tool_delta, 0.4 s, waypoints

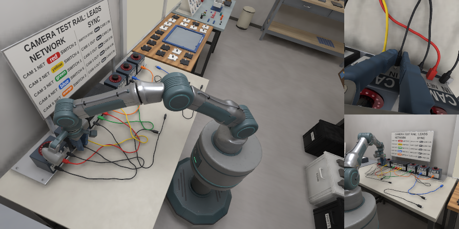R -265 797 455, -1 100 7, -32 7 -94, 11. Base. Camera 842, 13 74 66, 99 -17 0

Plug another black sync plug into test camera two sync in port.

R491500500500500500489 B500500500
